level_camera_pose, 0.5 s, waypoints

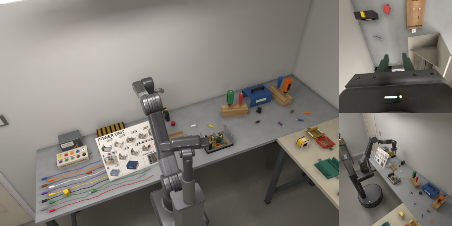R -216 1231 1395, -1 100 0, 33 0 -94, 38. Base. Camera 1470, -5 67 74, 100 8 0
R446808599499600500533500406038 B500500500

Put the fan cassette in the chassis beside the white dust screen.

R467833638500600500532500405038
